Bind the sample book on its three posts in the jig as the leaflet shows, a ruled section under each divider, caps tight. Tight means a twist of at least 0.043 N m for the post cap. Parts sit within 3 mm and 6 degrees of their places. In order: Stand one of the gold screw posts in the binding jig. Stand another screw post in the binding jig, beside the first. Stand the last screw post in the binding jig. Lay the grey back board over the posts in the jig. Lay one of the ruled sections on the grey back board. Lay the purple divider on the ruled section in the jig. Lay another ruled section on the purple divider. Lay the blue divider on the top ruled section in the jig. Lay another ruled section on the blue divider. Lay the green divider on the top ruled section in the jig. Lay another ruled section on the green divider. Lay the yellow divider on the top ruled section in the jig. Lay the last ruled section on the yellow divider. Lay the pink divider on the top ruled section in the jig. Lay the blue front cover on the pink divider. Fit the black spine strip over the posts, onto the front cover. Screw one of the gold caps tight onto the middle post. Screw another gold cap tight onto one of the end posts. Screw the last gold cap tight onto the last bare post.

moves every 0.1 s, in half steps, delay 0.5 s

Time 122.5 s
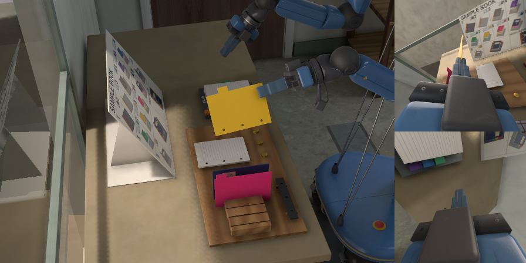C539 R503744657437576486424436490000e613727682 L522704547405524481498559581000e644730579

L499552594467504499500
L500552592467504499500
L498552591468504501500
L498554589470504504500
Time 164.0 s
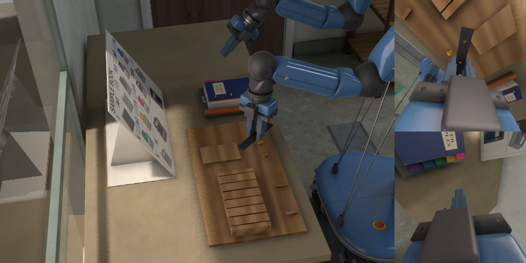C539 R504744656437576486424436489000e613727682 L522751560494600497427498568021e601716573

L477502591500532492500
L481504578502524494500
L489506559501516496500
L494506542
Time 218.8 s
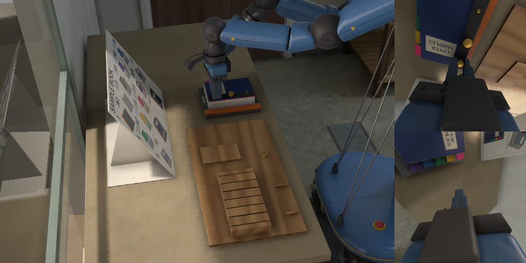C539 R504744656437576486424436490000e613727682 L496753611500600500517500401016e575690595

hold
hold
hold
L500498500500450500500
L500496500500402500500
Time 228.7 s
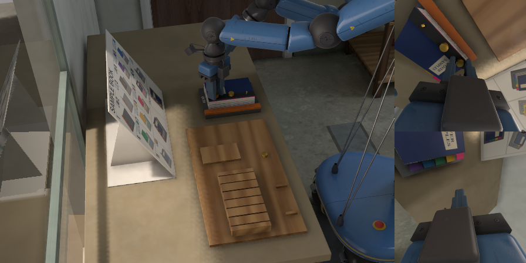C539 R503744656437576486424436490000e613727682 L496753611500600500439500421024e574690595

L500500500500508500500
L502502501500548500500
L502506501500592500500
L502506501500612500500
L502506499501616498500
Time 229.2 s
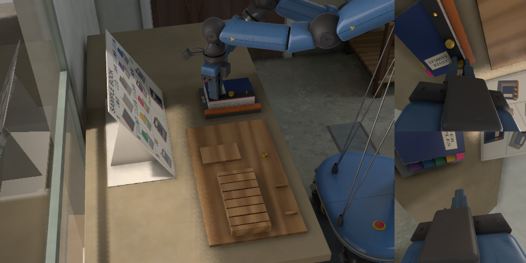C539 R504744656437576486424436490000e613727682 L496753611500600500455500411016e574690595

L502506501501616498500
L502506501501614498500
L502506501501614498500
L502506501501616498500
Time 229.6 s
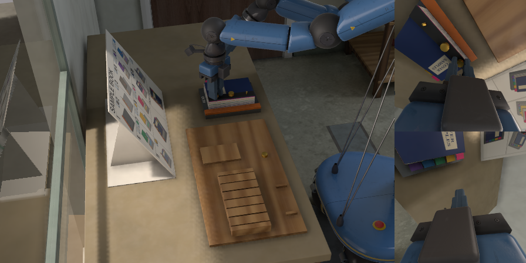C539 R504744656437576486424436490000e613727682 L496753611500600499426499433016e574690595

L502506501501616498500
L502506499501616498500
L502506499501616498500
L504506499500616500500
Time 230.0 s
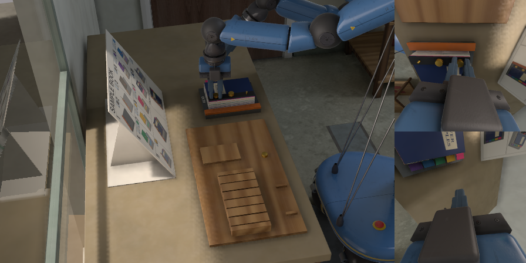C539 R504744656437576486424436490000e613727682 L496754611500600500401500514016e574690595

L504506499500616500500
L502506501499616498500
L502506499499616498500
L502506499501616498500
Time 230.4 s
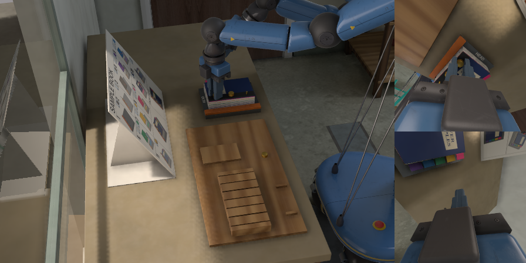C539 R504744656437576486424436490000e613727682 L496754611500600500449500586016e574689595

L502506499501614498500
L502506499498614499500
L502506499498616499500
L502506499500616500500
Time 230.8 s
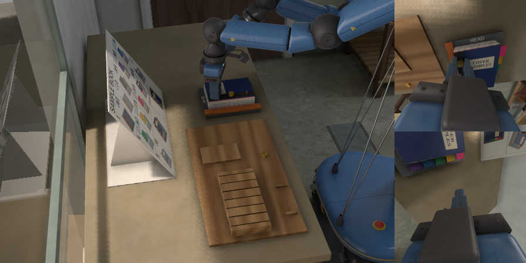C539 R504744656437576486424436490000e613727682 L496754611499600500534500594016e574690595

L502506499500616500500
L502506499498616499500
L502506499498616499500
L502506499500616500500
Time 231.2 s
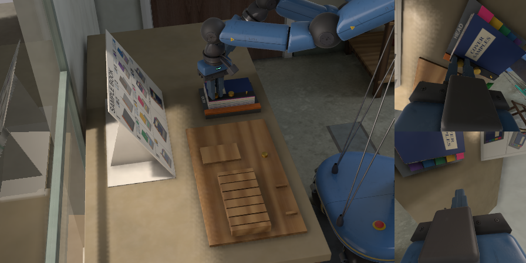C539 R504744656437576486424436490000e613727682 L496754611500600500594500533016e574690595

L501504498500616500500
L501504498501608498510
L501502498498566499508
L500502500500524500500
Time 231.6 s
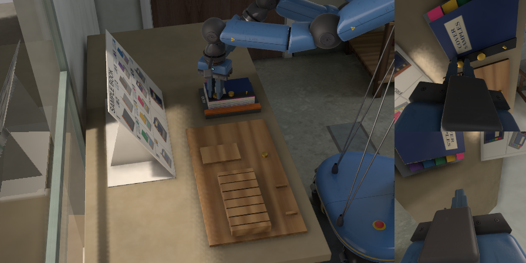C539 R504744656437576486424436490000e613727682 L496754611500600500585500448016e574690595

L500502500500504500500
hold
hold
hold
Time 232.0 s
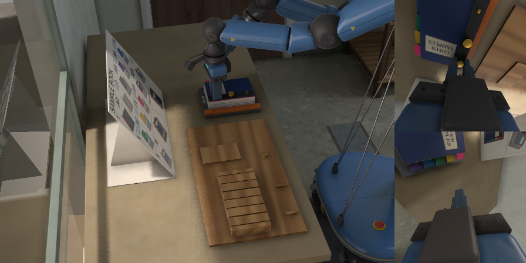C539 R504744656437576486424436490000e613727682 L496754611500600500516500401016e574690595

L502500501
hold
hold
hold
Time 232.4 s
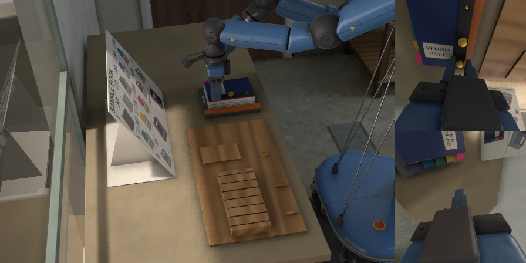C539 R503744656437576486424436489000e613727682 L496754611500600500506500400024e574690595

L500496500500452500500
L498494499500402500500
L498494499500386500500
L500498500500384500500
L502500501500384500500
L502500501500384500500
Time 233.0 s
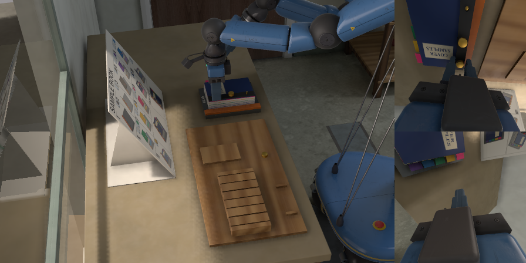C539 R504744656437576486424436490000e613727682 L496754611500600500506500400024e575690595

L500500500500384500500
L500500500500386500500
L500498500500386500500
L501498498500384500500
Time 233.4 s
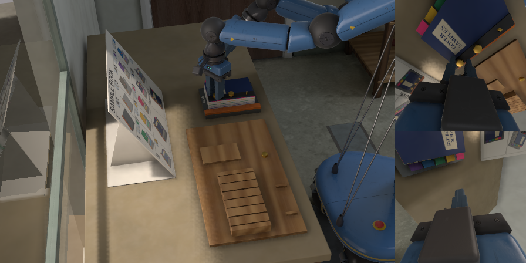C539 R504744656437576486424436490000e613727682 L496753611500600500577500436024e574690595

L501500498500384500500
L502500501500386500500
L502500501500386500500
L500500500500384500500
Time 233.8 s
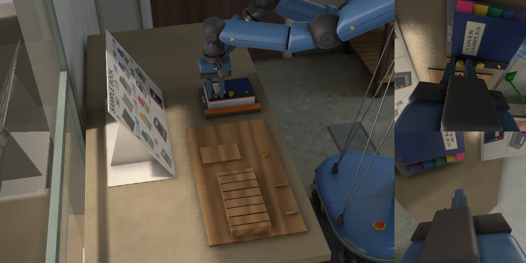C539 R504744656437576486424436490000e613727682 L496753611500600500598500519024e574690595

L500498500500384500500
L500498500500386500500
L500500500500386500500
L500500500500386500500
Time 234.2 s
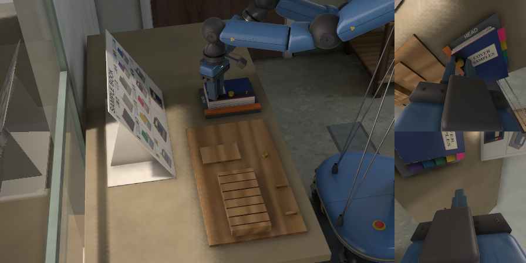C539 R504744656437576486424436490000e613727682 L496753611500600500548500588024e574690595

L500500500500384500500
L500500500500384500500
L502498501500386500500
L502498501500386500500
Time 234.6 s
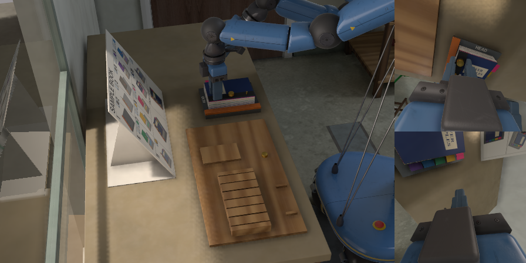C539 R504744656437576486424436490000e613727682 L496753611500600500462500592024e574690595

L500500500500384500500
L500500500499384502500
L500500500499386502500
L502500501500394500475
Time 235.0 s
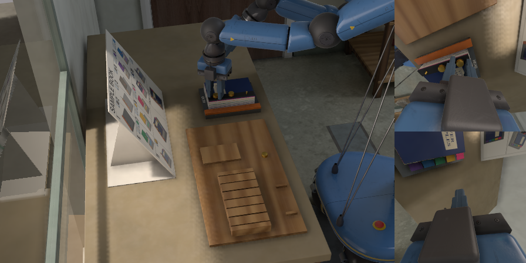C539 R504744656437576486424436490000e613727682 L496753611500600500404500529024e574689595

L500498500500434500500
hold
L500498500500496500500
hold
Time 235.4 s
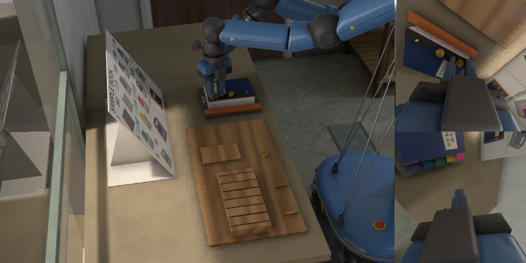C539 R504744656437576486424436490000e613727682 L496753611500600500417500444024e574690595

hold
L500500500500510500500
L500504500500550500500
L500506500500592500500
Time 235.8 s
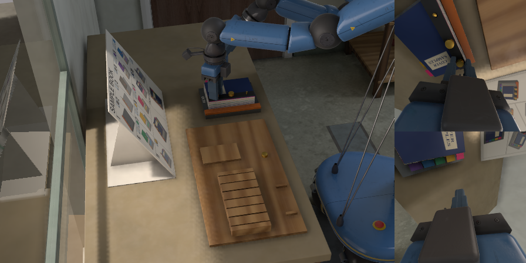C539 R504744656437576486424436490000e613727682 L496753611500600500455500411016e574690595

L502506501500612500500
L502506501500616500500
L502506501500616500500
L502506501501616498500
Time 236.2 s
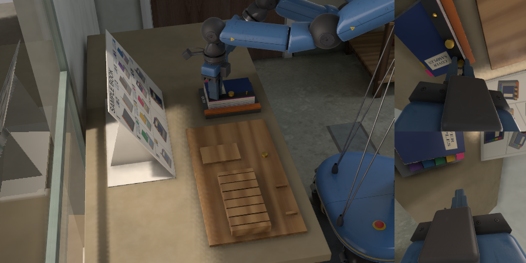C539 R504744656437576486424436490000e613727682 L496753611500600500453500412016e574690595

L502506501501616498500
L502506499501616498500
L502506499501616498500
L502506499500616500500
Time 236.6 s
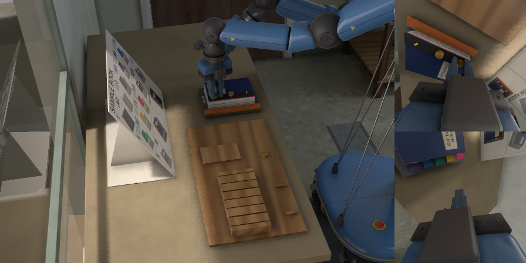C539 R504744656437576486424436490000e613727682 L496753611500600500404499471016e574690595

L504506501500616500500
L502506499499616498500
L502506499499616498500
L502506499501616498500
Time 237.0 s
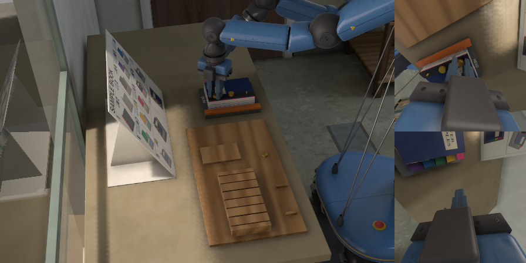C539 R504744656437576486424436490000e613727682 L496753611500600500417500555016e574690595

L502506499500616500500
L502506499500616500500
L502506499498616499500
L502506499498616499500
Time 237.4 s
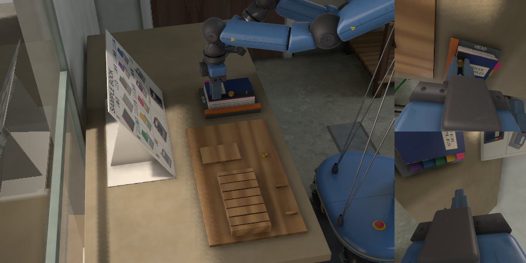C539 R504744656437576486424436490000e613727682 L496754611500600500490500600016e574690595

L502506499498616499500
L502506499500616500500
L502506499500616500500
L502506499500616500500
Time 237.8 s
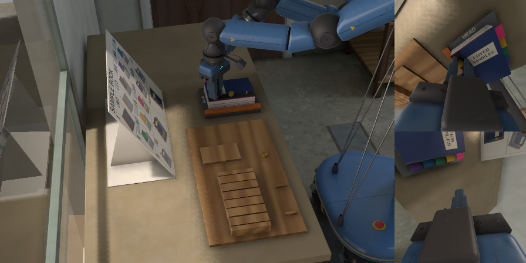C539 R504744656437576486424436490000e613727682 L496754611500600501571500571016e574690595

L502506499498616499500
L501506498498616499500
L501504498500616500500
L501504498500608500510
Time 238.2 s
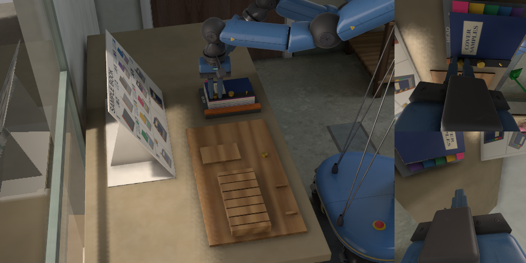C539 R504744656437576486424436490000e613727682 L496754611500600500599500490016e574690595

L501502498500566500509
L500502500500524500500
hold
L502500501
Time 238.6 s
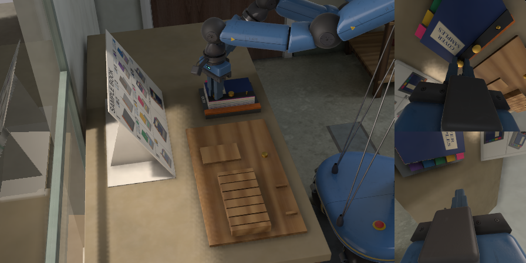C539 R504744656437576486424436490000e613727682 L496754611500600500555500417016e574690595

hold
hold
hold
hold
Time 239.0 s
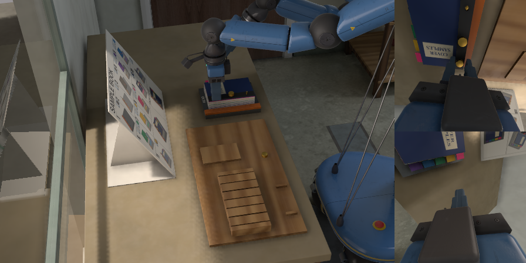C539 R504744656437576486424436490000e613727682 L496754611500600500506500400026e574690595

hold
L500498500500450500500
L498494499500402500500
L498494499500388500500
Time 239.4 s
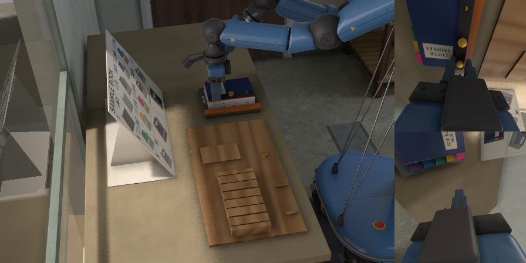C539 R504744656437576486424436490000e613727682 L496754611500600500506500400025e575690595

L500498500500386500500
L502500501500386500500
L502500501500386500500
L500500500500386500500
L500500500500386500500
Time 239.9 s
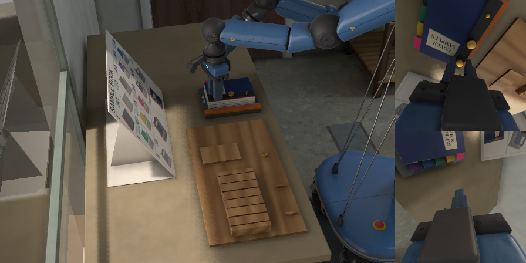C539 R504744656437576486424436490000e613727682 L496753611500600500551500414025e574690595

L500498500500386500500
L500500500500386500500
L500500500500386500500
L502498501500386500500
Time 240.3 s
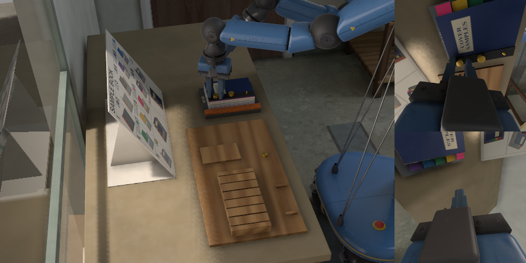C539 R504744656437576486424436490000e613727682 L496753611500600500599500484025e575690595

L502498501500386500500
L500500500500386500500
L500500500500386500500
L500500500500386500500
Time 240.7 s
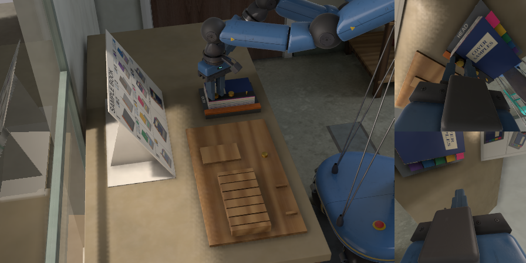C539 R504744656437576486424436490000e613727682 L496753611500600500575500566025e574690595

L500500500500386500500
L500498500500386500500
L502500501500386500500
L502500501500386500500
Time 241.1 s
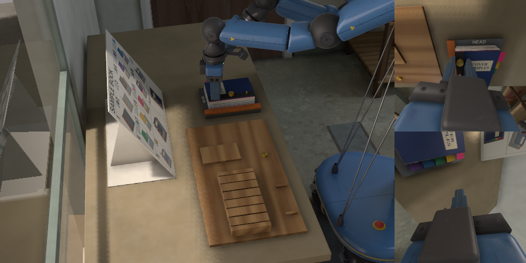C539 R504744656437576486424436490000e613727682 L496753611500600500497500600025e574690595

L500500500500386500500
L500498500500386500500
L500498500499386502500
L500500500499386502500
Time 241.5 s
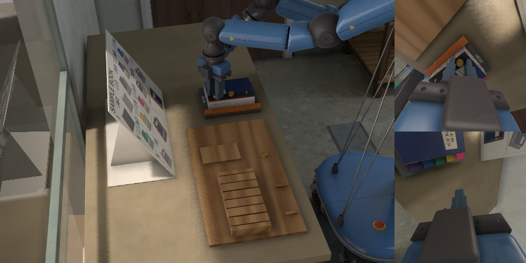C539 R504744656437576486424436490000e613727682 L496753611500600500421501561025e574689595

L502500501500386500500
L501500498500394500475
L500500500500436500500
L500500500500478500500
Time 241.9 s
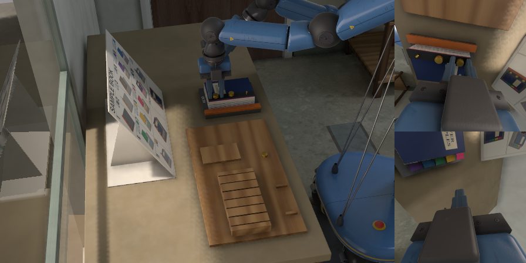C539 R504744656437576486424436490000e613727682 L496753611501600500402500478025e574689595

hold
L500500500500508500500
L502502501500550500500
L502506501500594500500
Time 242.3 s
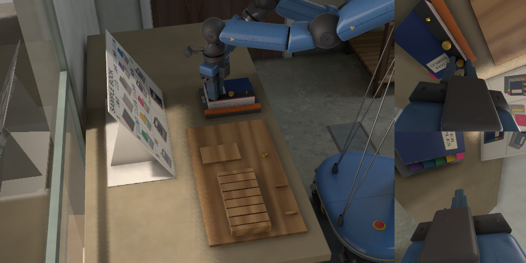C539 R504744656437576486424436490000e613727682 L496753611500600500447500415022e574690595

L502506501500614500500
L502506501500616500500
L502506501501616498500
L502506501501616498500
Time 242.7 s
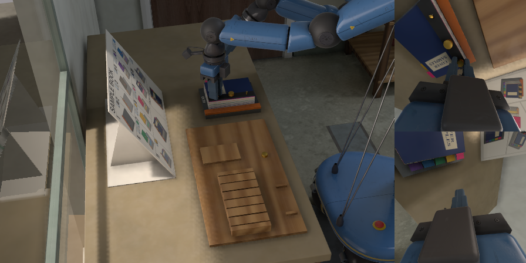C539 R504744656437576486424436490000e613727682 L496753611500600500445500417016e574689595

L502506499501616498500
L502506499501616498500
L502506499501616498500
L502506499500616500500
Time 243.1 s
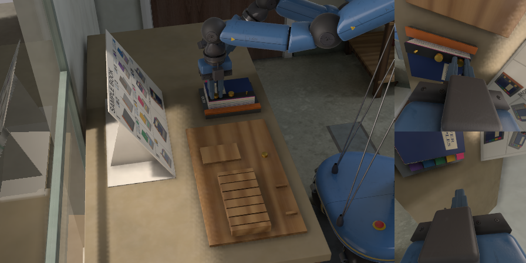C539 R504744656437576486424436490000e613727682 L496754611499600500401499487016e574690595

L502506499500616500500
L502506501501616498500
L502508501499616498500
L502508499498618499500
